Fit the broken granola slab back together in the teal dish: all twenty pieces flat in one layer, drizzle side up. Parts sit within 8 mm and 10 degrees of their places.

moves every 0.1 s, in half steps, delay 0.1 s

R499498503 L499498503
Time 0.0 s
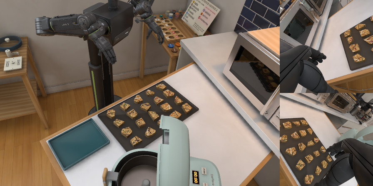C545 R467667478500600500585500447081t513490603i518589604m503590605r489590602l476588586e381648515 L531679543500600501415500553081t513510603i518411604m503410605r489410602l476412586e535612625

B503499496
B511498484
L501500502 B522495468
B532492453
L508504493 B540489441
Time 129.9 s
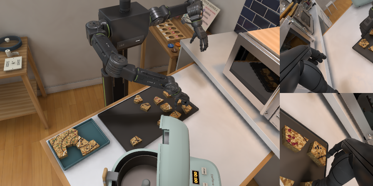C545 R576736460506598480595501532037t513505605i513573605m505536562r492534555l483533550e481669464 L595676528500600500447500585081t513510603i518411604m503410605r489410602l476412586e601653619

R538506522501486497500
R516502512
hold
hold
hold
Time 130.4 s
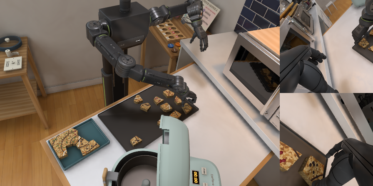C545 R585737465508598482591500541037t513505605i513573605m505536562r492534555l483533550e490674471 L595676528500600500447500585081t513510603i518411604m503410605r489410602l476412586e601652619

hold
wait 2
R495498499
hold
R495496499
hold
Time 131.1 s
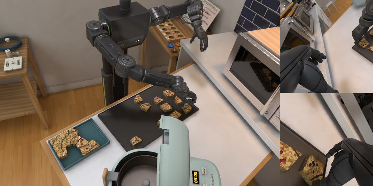C545 R585737465509598481591500541037t513505605i513573605m505536562r492534555l483533550e490675470 L595676528500600500447500585081t513510603i518411604m503410605r489410602l476412586e601653619

hold
hold
R496512500498500501500
R496524500
R497536502
R497536502
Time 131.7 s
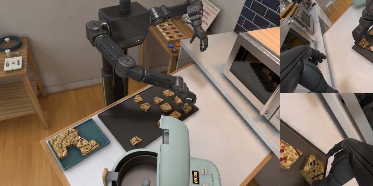C545 R585739465508598481591500541037t513505605i513573605m505536562r492534555l483533550e490675471 L595676528500600500447500585081t513510603i518411604m503410605r489410602l476412586e601653619

R497526502
hold
hold
R497500502
hold
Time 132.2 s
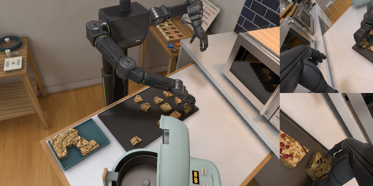C545 R585744465508598481591501541037t513505605i513573605m505536562r492534555l483533550e491679472 L595676528500600500447500585081t513510603i518411604m503410605r489410602l476412586e601653619

hold
Rt500501500i500497500
Rt500504500i500494500
hold
Ri500495500
Rt500503500i500495500
Rt500503500i500495500
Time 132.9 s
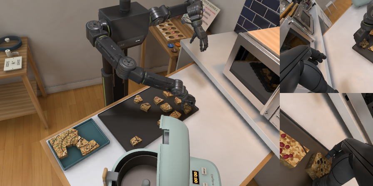C545 R585744465508598481591501541031t513508605i513568605m505536562r492534555l483533550e491679473 L595676528500600500447500585081t513510603i518411604m503410605r489410602l476412586e601653619

Rt500499500i500499500
Rt500504500i501496500l500500499
R496496500t500508499i501493499m500500497r500500497l500500498
R494480501
R493462500t500509499i500492499l500500498
R481450495500506500500m500500497r500500498l501500498
R463448484500512500500r500500498
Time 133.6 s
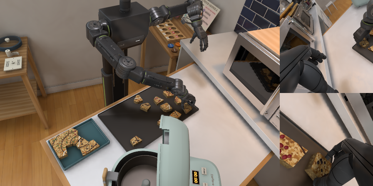C545 R585742465508598481591501541028t513510604i513564605m505537559r492534553l482533548e490677472 L595676528500600500447500585081t513510603i518411604m503410605r489410602l476412586e601653619

R436460470500522500500m500500497r500500498l500500498
R410474457500530500500
R383484443500540500500m500500498r500501498l500501498
R362490434500546500500
R352492429502550499500
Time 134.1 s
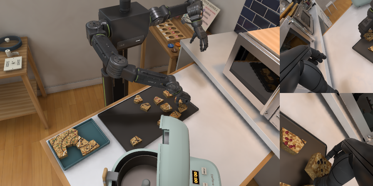C545 R573735458505598479596501527027t513510604i512564605m505537556r492534550l482533545e477668462 L595676528500600500447500585081t513510603i518411604m503410605r489410602l476412586e601653619

R347494427503552501500e370474460
R346494426503554501500m500501499r499501499l500501499e367482471
R346496426501554502500e369490481
R346496423500554500500e369492490
R346498423500554500500
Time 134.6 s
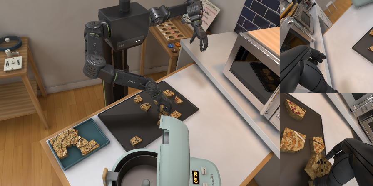C545 R544733443498598479600500492028t513510604i512564605m505537554r491535549l482534544e451663454 L595676528500600500447500585081t513510603i518411604m503410605r489410602l476412586e601653619

R345500424501554502500
R345502424501554502500
R345502424501554502500
R345504421501554502500e395500526
R345504421501554502500e406498529
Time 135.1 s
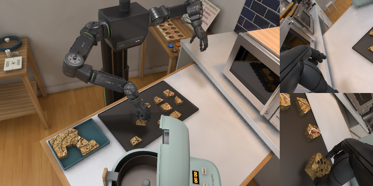C545 R514733428491598481590500457028t513510604i512564605m505538554r491535548l482535544e426663455 L595676528500600500447500585081t513510603i518411604m503410605r489410602l476412586e601653619

R345506421501554502500e414496531
R346506423498554501500e424502533
R349508424498554501500e431504533
R359508429498550501500e444500528
R374508439501544502500e458500522
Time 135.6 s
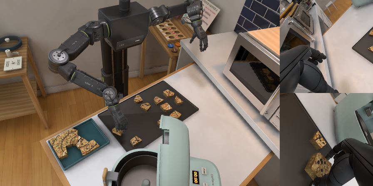C545 R484734413485598486569500428028t513510604i512564605m505538554r491535548l482535544e408663461 L595676528500600500447500585081t513510603i518411604m503410605r489410602l476412586e601652619

R400506452500534500500
R426504464500526500500
R456502480498516501500
hold
hold
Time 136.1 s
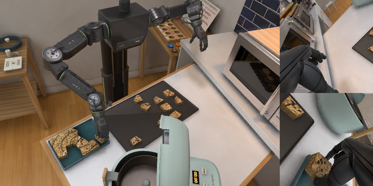C545 R464736403482598490550500414028t513510604i512564605m505538554r491535548l482535544e401664465 L595676528500600500447500585081t513510603i518411604m503410605r489410602l476412586e601653619

hold
R498498501
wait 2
R500502504
R503506505497498499500
R503512505
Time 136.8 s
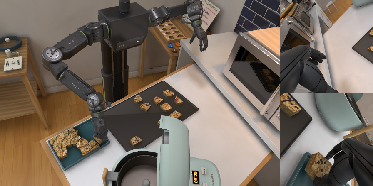C545 R463736402482598490549500413028t513510604i512564605m505538554r491535548l482535544e401664465 L595676528500600500447500585081t513510603i518411604m503410605r489410602l476412586e601653619

R500516504
R494514501500500500500
R489512502
R488510500
R492512502
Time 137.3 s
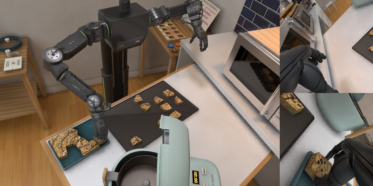C545 R463739403482598489550500413028t513510604i512564605m505538554r491535548l482535544e401665465 L595676528500600500447500585081t513510603i518411604m503410605r489410602l476412586e601653619

R500516500
R506518499500498500500
R508514498
R504508500
hold
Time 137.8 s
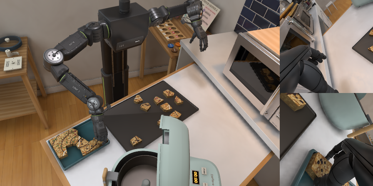C545 R463742402482598489550500413028t513510604i512564605m505538554r491535548l482535544e403666465 L595676528500600500447500585081t513510603i518411604m503410605r489410602l476412586e601653619

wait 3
R502500503
hold
hold
R502500503
hold
hold
Rt501504500i501496500
Rt501500500i501500500
Rt500499500i500501500
Rt500498500i500502500
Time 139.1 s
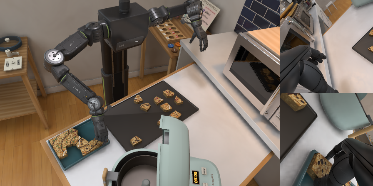C545 R464743402482598489550500414029t512510604i512565605m505538554r491535548l482535544e403666464 L595676528500600500447500585081t513510603i518411604m503410605r489410602l476412586e601653619

Rt500498500i500502500
Rt500497500i500503500
Ri500504500
Rt501500500i500504500
Rm500499504r500499502l500499503
Ri501501500m500500505r500498503
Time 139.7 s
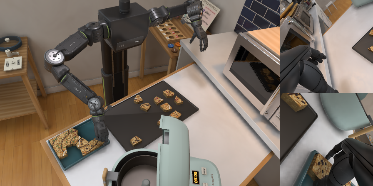C545 R464743402482598489550500414034t512506604i512569605m505538554r491535548l482535544e403666464 L595676528500600500447500585081t513510603i518411604m503410605r489410602l476412586e601653619

R499490503t500501500m500500505r500499505
R499478503m500500505
R504464502500494500500r500500503l500500501
R513454502498484501500l500500501
R525456504498468504500r500500502l500500501
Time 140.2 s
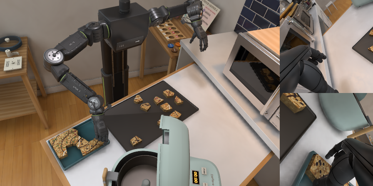C545 R464740402482598489551500414033t513508604i513571605m505537561r491534553l482534547e402665465 L595676528500600500447500585081t513510603i518411604m503410605r489410602l476412586e601653619

R541466506496450505500l500500501
R557476506494430506500l500500501e516484488
R571484507492414507500e527482482
R578488508491402505500l501500501e538482478 Le500498500
R583490507489398504500
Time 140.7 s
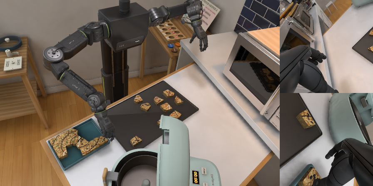C545 R472734403484597481578500437033t513508604i513571605m505537562r491534555l481534548e404662464 L595676528500600500447500585081t513510603i518411604m503410605r489410602l476412586e601653619

R585494506488396503500
R584496505486396499500
R585502506486394496500l500499501
R585506506486392496500
R583510507487396494500
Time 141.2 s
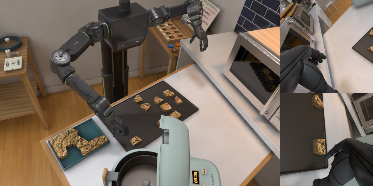C545 R488734403497595469600501495033t513508604i513571605m505537562r491534556l482534549e413665459 L595676528500600500447500585081t513510603i518411604m503410605r489410602l476412586e601653619

R576514507489406493500
R562514508491422492500
R547514505493440492500e585530487
R531510505495458496500
hold
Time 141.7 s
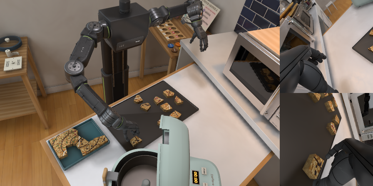C545 R504736404523592468581500559033t513508604i513571605m505537562r491534556l482533550e430675455 L595676528500600500447500585081t513510603i518411604m503410605r489410602l476412586e601653619

R506502503
hold
hold
hold
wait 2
R497512502t500497500i500503500
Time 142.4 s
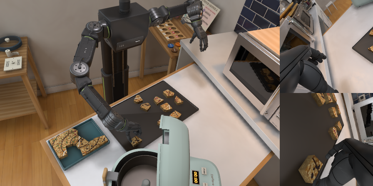C545 R507737404527591470574500567033t513508604i513571605m505537562r491534556l482533550e435676455 L595676528500600500447500585081t513510603i518411604m503410605r489410602l476412586e601653619

R496524500
R496536500
R498536501
R498526501
hold
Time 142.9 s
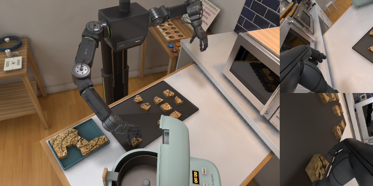C545 R507743404527591470574500567037t512505604i513573605m505537562r491534556l482533550e436679455 L595676528500600500447500585081t513510603i518411604m503410605r489410602l476412586e601653619

hold
hold
hold
Rt500506500i500495500
hold
Ri500495500
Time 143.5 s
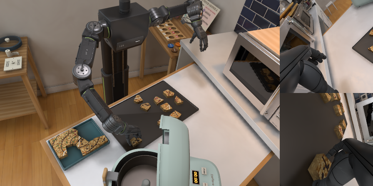C545 R507744404527591470574500567034t512507604i513571605m505537562r491534556l482533550e437680456 L595676528500600500447500585081t513510603i518411604m503410605r489410602l476412586e601653619

Rt500504500i500495500
Rt500504500i500495500
Rt500501500i500498500
Rt501506500i501494500m500500499r500500498l500500499
Rt501507499i501493499m500500497l501500498
R498488504t501509499i501492499r500500497
R498472504m500500497l501501498
R490454503m500500497r500500498l501500498
R475446505500502500500t500508499r500500498l500500498
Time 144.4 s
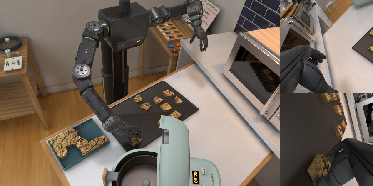C545 R507743404527591470574500567028t513511604i513566605m505537559r492534553l482533548e436679455 L595676528500600500447500585081t513510603i518411604m503410605r489410602l476412586e601653619

R450450510500506500500m500500497r500500498l500500498
R423464515500510500500
R395478519500514500500m500500498r500501498l500501498e395474522
R372488523502518499500e381474534
R356494526502522499500
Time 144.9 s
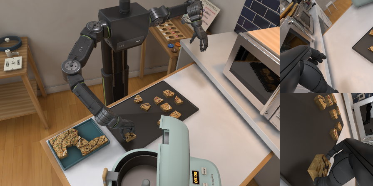C545 R499735405526591468577501564027t513512604i513567605m505537555r492534551l482533545e423674457 L595676528500600500447500585081t513510603i518411604m503410605r489410602l476412586e601653619

R349500528502522499500
R351506527502522499500r500501499l500501500
R365510526502520499500
R387512520502518499500
R412512516501512502500
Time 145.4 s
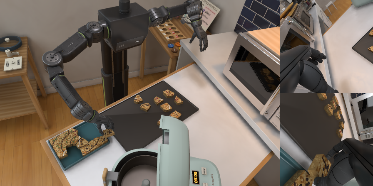C545 R468735410521591465586500551027t513512604i513567605m505537555r492535549l482535544e399670468 L595676528500600500447500585081t513510603i518411604m503410605r489410602l476412586e601653619

R440510512501508502500
hold
hold
hold
hold
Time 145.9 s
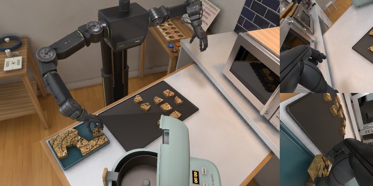C545 R456736412519591464589500546027t513512604i513567605m505537555r492535549l482535544e392669473 L595676528500600500447500585081t513510603i518411604m503410605r489410602l476412586e601653619

R497502502
R495506503499502498500
R496518505
R498528504
R504534502
R507530500
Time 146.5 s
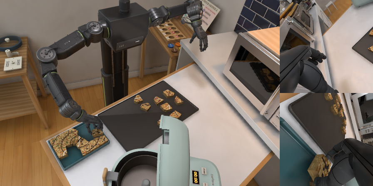C545 R456739412519591464589500545027t513512604i513567605m505537555r492535549l482535544e392670473 L595676528500600500447500585081t513510603i518411604m503410605r489410602l476412586e601653619

R507520500
hold
hold
hold
hold
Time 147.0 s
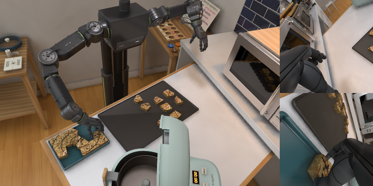C545 R457743412519591464589499545027t513512604i513566605m505537555r492535549l482535544e393671472 L595676528500600500447500585081t513510603i518411604m503410605r489410602l476412586e601653619

hold
Rt500504500i500496500
Rt500501500i501500500
Rt500499500i500501500
Rt500499500i500502500
Rt500498500i500502500
Rt500497500i500503500
Rt500497500i500504500
Ri500504500
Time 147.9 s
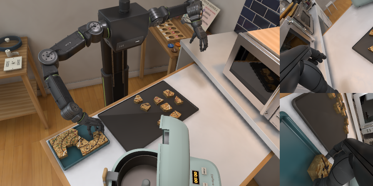C545 R457743412519591464589499545032t513508604i513569605m505537555r492535549l482535544e393671472 L595676528500600500447500585081t513510603i518411604m503410605r489410602l476412586e601653619

Rm500500501r500500501l500500501
Rm500500504r500500503l500498502
R501490502i500499500m500500505l500499502
R501478502i500499500m500500505r500500503
R507464508500502500500m500500504l501499503
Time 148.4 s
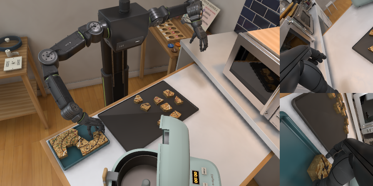C545 R457742412519591464589500545035t513506604i513572605m505537559r492535551l482534546e393671472 L595676528500600500447500585081t513510603i518411604m503410605r489410602l476412586e601653619

R520454518503508501500r500500502
R541454534506516503500
R565464552512526505500m500500501r500500501l500500502
R590474570517534506500r500499501e505482493
R611482588519544505500
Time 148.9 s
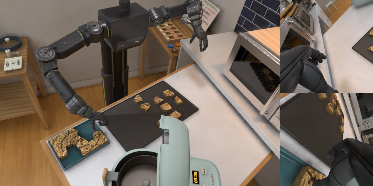C545 R463735417513593466593500536035t513506604i513572605m505537562r492535554l482532549e391668474 L595676528500600500447500585081t513510603i518411604m503410605r489410602l476412586e601653619

R626484598521548504500r500499501
R632488604524552502500
R634492607526554501500r500499501
R634498607525554499500
R633500605524556498500
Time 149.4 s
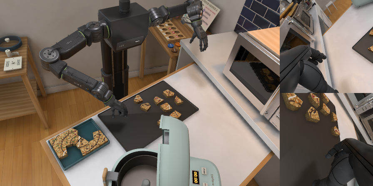C545 R488734436500598479600501504035t513506604i513572605m505537562r492534555l482533550e397667468 L595676528500600500447500585081t513510603i518411604m503410605r489410602l476412586e601653619

R632506604525556495500
R625508599524554493500e607538454
R615510590520548491500
R595512576516540491500
R573512562514532492500
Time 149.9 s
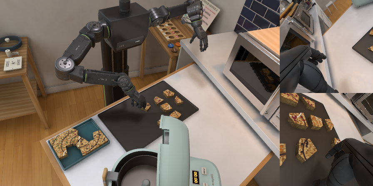C545 R513735456497600495595501469035t513506604i513572605m505537562r492533555l482533550e416673459 L595676528500600500447500585081t513510603i518411604m503410605r489410602l476412586e601653619

R547510542509522495500
R526504524
hold
hold
hold
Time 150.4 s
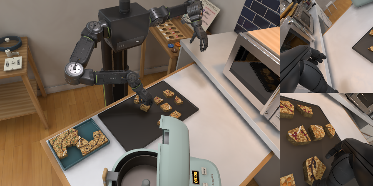C545 R521737463499600500591500458035t513506604i513572605m505537562r492533555l482533550e427678457 L595676528500600500447500585081t513510603i518411604m503410605r489410602l476412586e601653619

R498500501
hold
hold
hold
R496500500
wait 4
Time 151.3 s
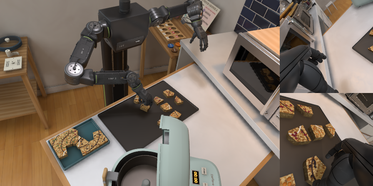C545 R521737463500600500591500458035t513506604i513572605m505537562r492533555l482533550e427679457 L595676528500600500447500585081t513510603i518411604m503410605r489410602l476412586e601653619

R498512501502500499500t500497500i500504500
R496524500
R496534500
R496536500
R498526501
hold
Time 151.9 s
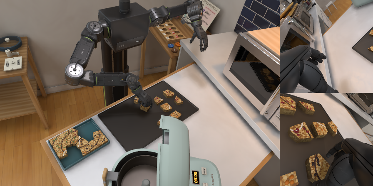C545 R521741463500600500591500458040t512504604i513575605m505537562r492533555l482533550e427681457 L595676528500600500447500585081t513510603i518411604m503410605r489410602l476412586e601653619

hold
hold
hold
Rt500503500i500496500
Rt500505500i500494500
Rt500505500i500494500
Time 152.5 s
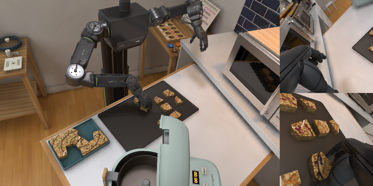C545 R521743463500600500591500458038t512505604i513573605m505537562r492533555l482533550e427682458 L595676528500600500447500585081t513510603i518411604m503410605r489410602l476412586e601653619

Rt500504500i500494500
Rt500504500i500494500
Rt500502500i500496500
Rt501507500i501493500m500500497r500500498l500500498
Rl501500498
R497496499t501509500i501492500r500500497
R498482501m500500497l501500498
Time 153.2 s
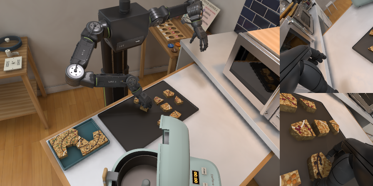C545 R521743463500600500591500458031t513508605i513568605m505537560r492533554l482533548e427682458 L595676528500600500447500585081t513510603i518411604m503410605r489410602l476412586e601653619

R495464499500502500500i500492499r500500498
R484450493500510500500t500508499m500500497r500500498l500500498
R468448481500518500500e472470500
R444460463500534500500m500500497r500500498l500500498e453472507
R420474447500546500500e436476514
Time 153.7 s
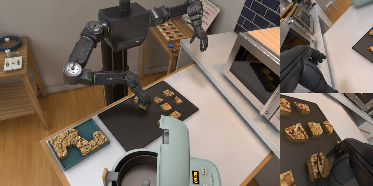C545 R518736461500600500588500453031t513509604i512568605m505537556r492533551l482533546e425679457 L595676528500600500447500585081t513510603i518411604m503410605r489410602l476412586e601653619

R395484431500562500500
R378490418500572500500
R367492411500578500500
R364494406498582501500
R362496407498582501500
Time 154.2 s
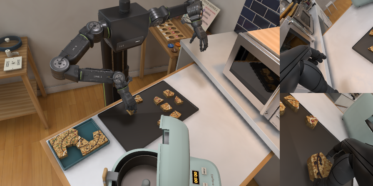C545 R500734448501600501564500423031t513509604i512568605m505537554r492533550l482533545e409675462 L595676528500600500447500585081t513510603i518411604m503410605r489410602l476412586e601653619

R362500407499584503500e439478533
R362502407501584502500e450476529
R361504405501584502500
R361506405498584501500
R363508408498582501500
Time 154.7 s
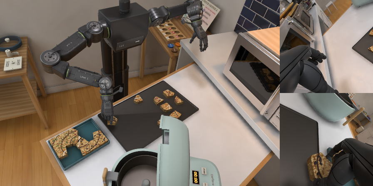C545 R473734429501600501513501401031t513509604i512568605m505537554r492533550l482533545e397671469 L595676528500600500447500585081t513510603i518411604m503410605r489410602l476412586e601653619

R372508415498576501500
R387508425498568501500
R409508439499554503500
R433508456499542503500
R459506473
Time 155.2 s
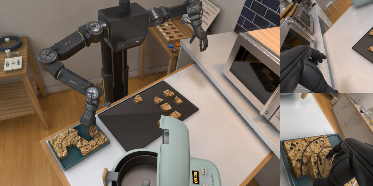C545 R448735412501600500461501408031t513509604i512568605m505537554r492533550l482533545e394670472 L595676528500600500447500585081t513510603i518411604m503410605r489410602l476412586e601653619

R480502489498514501500
R492500498
hold
hold
hold
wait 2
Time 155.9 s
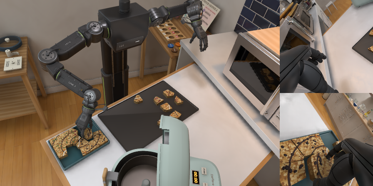C545 R444736409500600500453500412031t513509604i512568605m505537554r492533550l482533545e394671471 L595676528500600500447500585081t513510603i518411604m503410605r489410602l476412586e601653619

R501498502
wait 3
R499500503498498497500
R498504501495498496500
R497510502
R497516502t499508500m500501500r500501499l500501499
R498514501
